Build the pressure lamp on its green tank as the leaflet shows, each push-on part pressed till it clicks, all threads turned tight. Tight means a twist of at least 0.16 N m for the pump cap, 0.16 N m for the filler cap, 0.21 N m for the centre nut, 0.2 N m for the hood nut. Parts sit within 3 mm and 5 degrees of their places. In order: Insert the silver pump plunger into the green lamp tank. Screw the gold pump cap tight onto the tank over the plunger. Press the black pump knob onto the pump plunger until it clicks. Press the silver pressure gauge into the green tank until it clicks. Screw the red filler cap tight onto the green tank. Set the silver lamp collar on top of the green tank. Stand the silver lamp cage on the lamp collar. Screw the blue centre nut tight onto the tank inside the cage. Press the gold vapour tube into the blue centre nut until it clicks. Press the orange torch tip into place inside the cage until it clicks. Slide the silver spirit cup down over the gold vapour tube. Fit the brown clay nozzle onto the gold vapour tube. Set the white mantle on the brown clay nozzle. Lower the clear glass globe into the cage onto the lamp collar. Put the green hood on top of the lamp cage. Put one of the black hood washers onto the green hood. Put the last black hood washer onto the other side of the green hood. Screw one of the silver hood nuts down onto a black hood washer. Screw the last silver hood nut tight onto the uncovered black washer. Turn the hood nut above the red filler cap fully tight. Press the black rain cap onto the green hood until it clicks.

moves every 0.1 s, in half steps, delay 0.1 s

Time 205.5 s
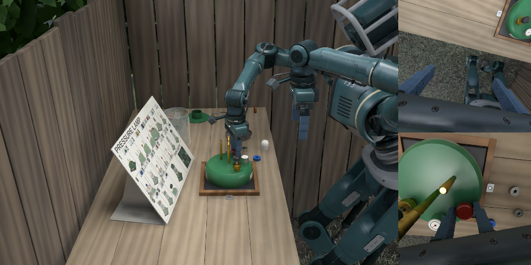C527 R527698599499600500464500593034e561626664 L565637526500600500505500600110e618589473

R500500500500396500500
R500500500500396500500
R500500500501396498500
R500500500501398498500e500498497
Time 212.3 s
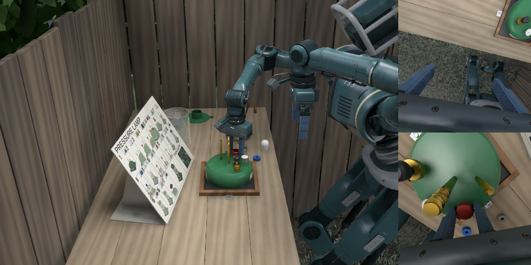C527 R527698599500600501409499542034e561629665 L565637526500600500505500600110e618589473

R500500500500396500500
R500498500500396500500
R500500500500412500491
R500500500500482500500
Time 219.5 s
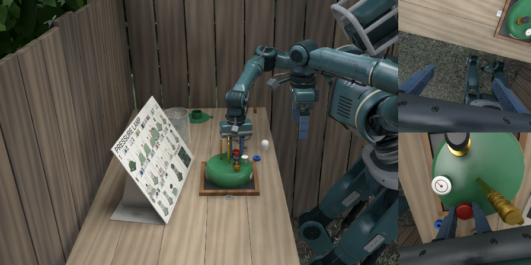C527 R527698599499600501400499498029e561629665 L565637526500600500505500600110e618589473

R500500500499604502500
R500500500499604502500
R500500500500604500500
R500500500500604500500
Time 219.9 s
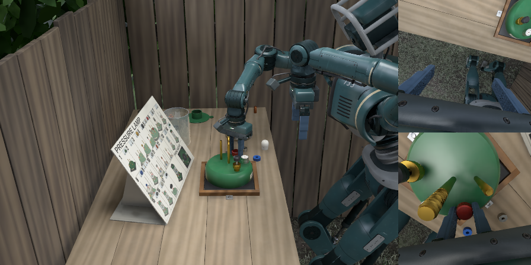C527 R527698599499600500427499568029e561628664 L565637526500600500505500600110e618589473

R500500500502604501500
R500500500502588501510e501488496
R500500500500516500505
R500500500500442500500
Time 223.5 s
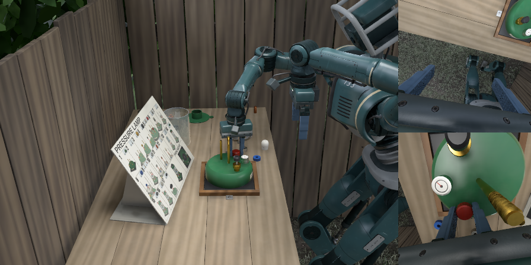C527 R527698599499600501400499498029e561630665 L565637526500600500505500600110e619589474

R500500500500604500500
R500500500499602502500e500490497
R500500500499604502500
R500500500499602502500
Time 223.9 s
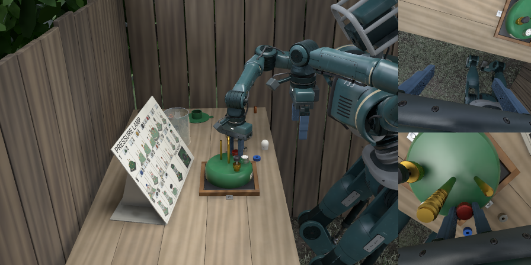C527 R527699599499600500427499568029e561628664 L565637526500600500505500600110e619589473

R500500500500604500500
R500500500500596500500
R500500500502560501500
hold
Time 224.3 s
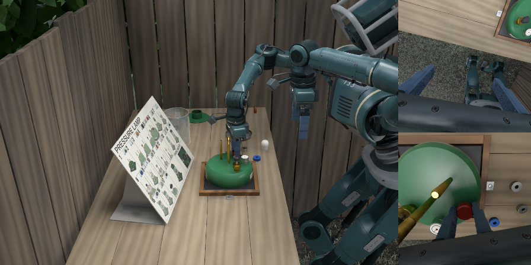C527 R527699599500600500489500599029e561627664 L565637526500600500505500600110e618589473

R500500500500504500500
hold
R500500500502494501510
R500500500500458500505
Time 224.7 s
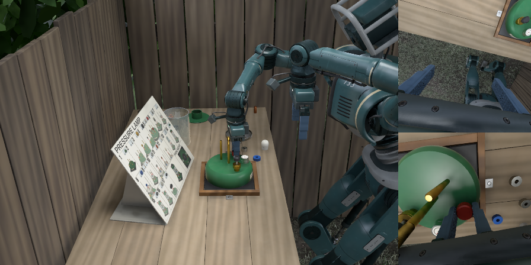C527 R527699599500600500493500600029e561627664 L565637526500600500505500600110e618589473

R500500500500418500500
R500500500500402500500e500500500
R500500500500398500500
R500500500501398498500
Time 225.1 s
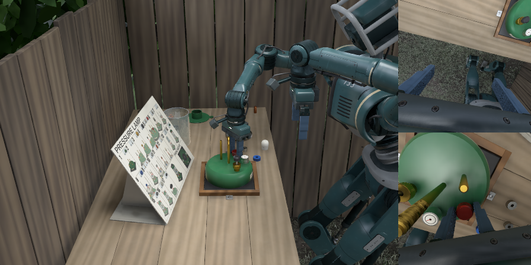C527 R527699599499600500439499579034e561627664 L565637526500600500505500600110e618589473

R500500500501398498500
R500500500500398500500
R500500500500396500500
R500500500500396500500
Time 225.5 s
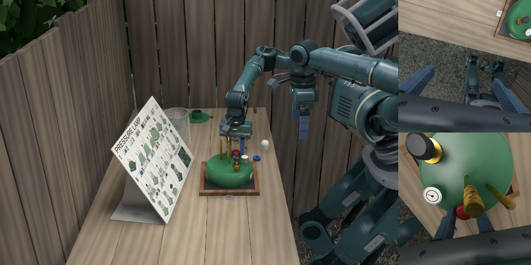C527 R527699599499600501400499504034e561629665 L565637526500600500505500600110e619589473

R500500500500412500489
R500502500500482500500
R500500500500560500500e500494497
R500500500500596500500
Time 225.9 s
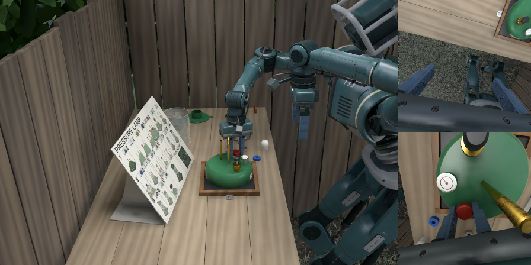C527 R527699598499600500402499480029e561630665 L565637526500600500505500600110e619589473

R500500500500602500500
R500500500500604500500
R500500500499604502500
R500500500499604502500e501486498
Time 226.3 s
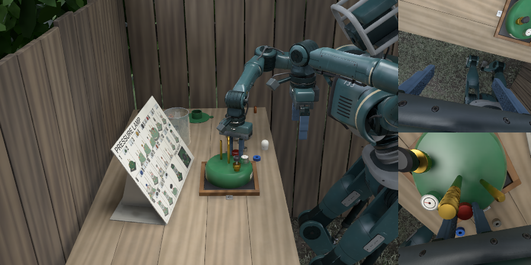C527 R527699599499600501415499553029e560629664 L565637526500600500505500600110e618589473

R500500500500602500500
R500500500500602500500
R500500500499588502510
R500500500500518500505
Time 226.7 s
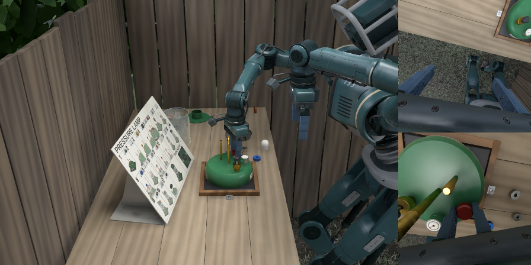C527 R527699599499600500475499597029e561627664 L565637526500600500505500600110e618589473

R500500500500442500500
R500500500500404500500
R502502501501396498500
R500500500501398498500
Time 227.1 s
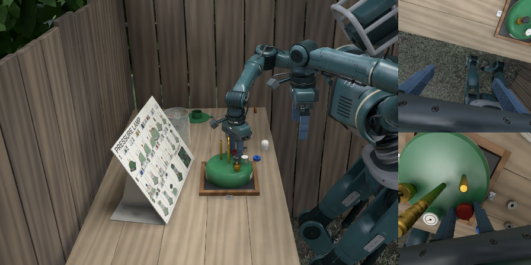C527 R527699599499600500439499579034e561628664 L565637526500600500505500600110e618589473

R498500499500398500500
R500500500500396500500
R502500501500396500500e498502499
R500500500500396500500
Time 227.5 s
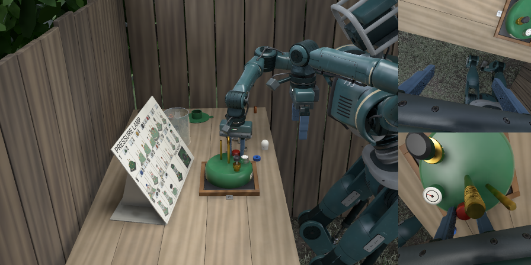C527 R527699599499600501401499514034e560630665 L565637526500600500505500600110e618589473

R500500500500412500489
R500500500501482498500
R499500502500558500500
R500500500500596500500
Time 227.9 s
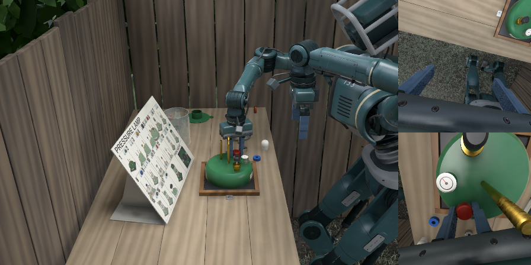C527 R527699599499600501401499489029e560630665 L565637526500600500505500600110e618589473

R500500500500604500500
R500500500500496500500
hold
hold
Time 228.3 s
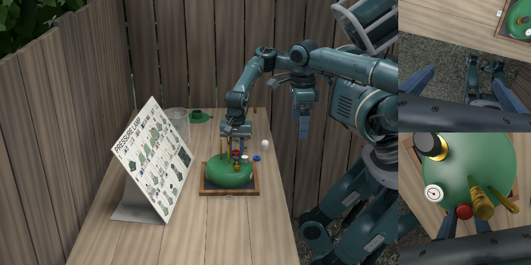C527 R527699599499600501400499508029e560630665 L565637526500600500505500600110e618589473

hold
hold
R500500500500510500492
R500500500500520500500
R500500500500516500500
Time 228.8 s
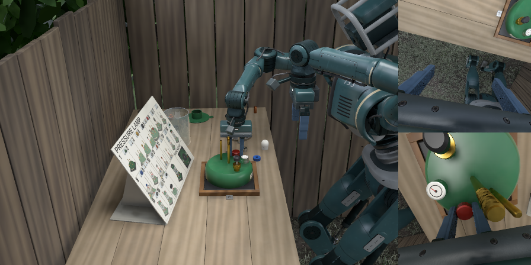C527 R527699599499600501401499511029e560630665 L565637526500600500505500600110e618589473

R500500500500508500500
hold
hold
hold
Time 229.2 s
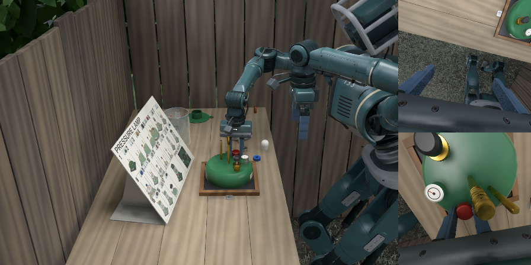C527 R527699599499600501401499516029e560630665 L565637526500600500505500600110e618589473

hold
R500500500500502500510
hold
hold
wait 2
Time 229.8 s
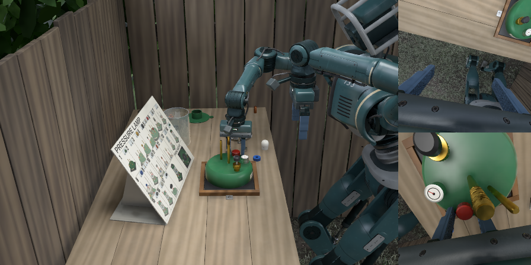C527 R527699599499600501401499517039e560630665 L565637526500600500505500600110e618589473

hold
R500476500
R504452505
R521450529
R537464551
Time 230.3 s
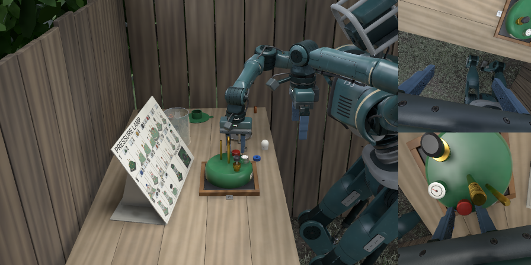C527 R527692600499600501401499517039e562626668 L565637526500600500505500600110e618589473

R539478555
R531486541
R517494523
hold
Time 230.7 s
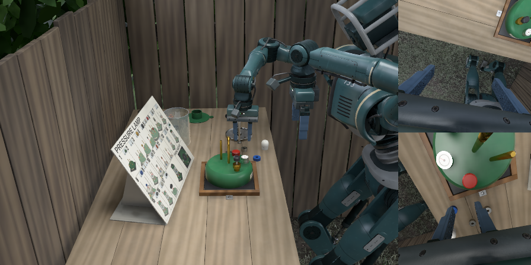C527 R534688609499600501401499517039e565624678 L565637526500600500505500600110e618589473

hold
R500500500
hold
B500498502
B499495507
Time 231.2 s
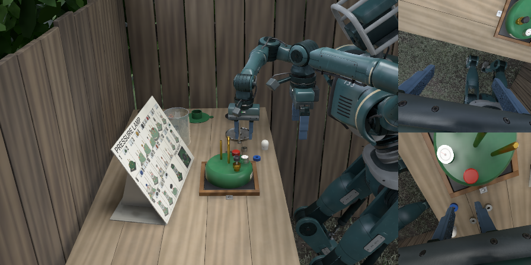C527 R535688610499600501401499517039e566624679 L565637526500600500505500600110e618589473

R500500500 B498492512
B498488517
B497485521
B497481525
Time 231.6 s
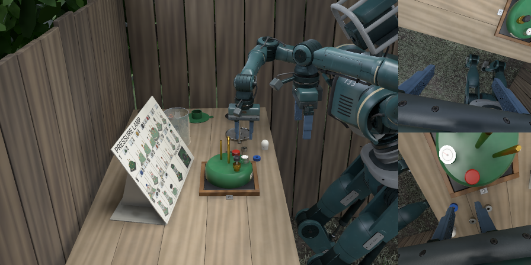C527 R535688610499600501401499514039e563624679 L568637527500600500502500600110e623589476

B496479529
B496476534
B495473538
B495470541
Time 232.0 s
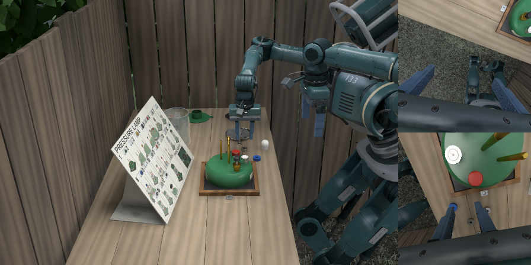C527 R536688609499600501400499505039e558624680 L576637529500600500493500600110e635589483

B495468543
B495466547
B494465550
B494464551
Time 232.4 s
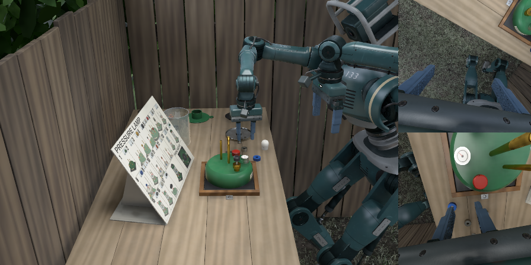C527 R537688608499600501400499492039e549624682 L587637534500600500480500598110e652589496

B494462553
B494461553
B494460554
B494460555
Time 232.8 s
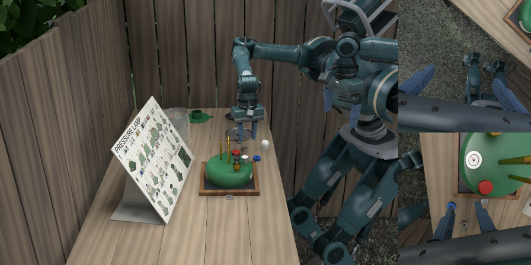C527 R538688607499600501403499476039e539624682 L599637542500600500465500594110e669589515

B494460555
B494461554
B495462553
B495463552
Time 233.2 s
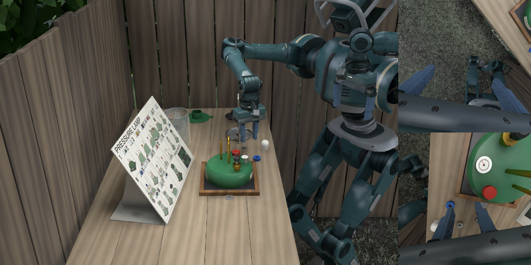C527 R540688606499600500408499460039e528624680 L611637552500600500450500587110e684589537

B494464550
B494466547
B495468545
B495470542
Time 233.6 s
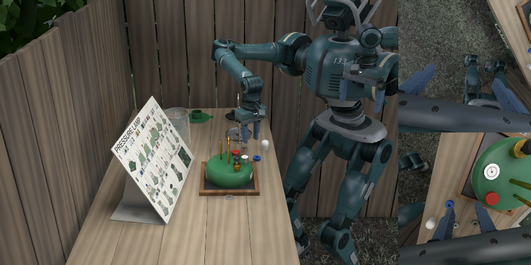C527 R541688605499600500416499446039e517624676 L621637564500600500436500577110e696589564

B495472539
B496475535
B496478531
B497481527
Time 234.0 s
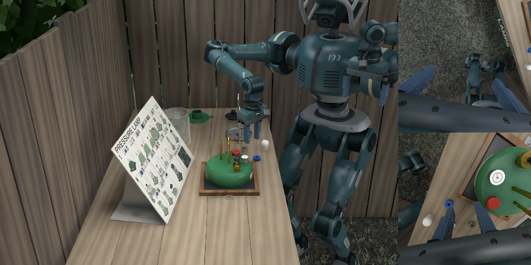C527 R543688605499600500422499437039e512624673 L626637572500600500429500570110e700589577

B497484522
B498487518
B498490513
B499494508
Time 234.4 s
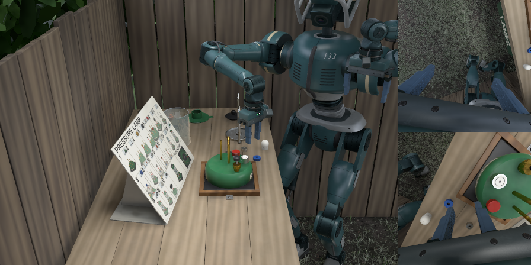C527 R543688605499600500427499432039e507624670 L629637578500600500423500564110e703589589

hold
hold
hold
hold
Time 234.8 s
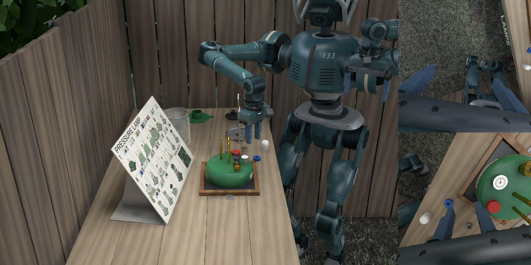C527 R543688605499600500428499431039e507624670 L629637579500600500423500564110e703589590

hold
R482488517
R462476536500500500536
R442474556
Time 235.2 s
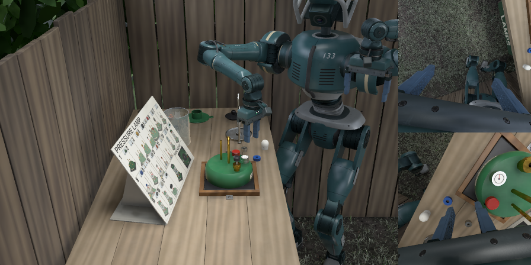C527 R541686607499600500428499431039e506623672 L629637579500600500423500564110e703589590

R432480569
R427482573
R426482574
R425484576
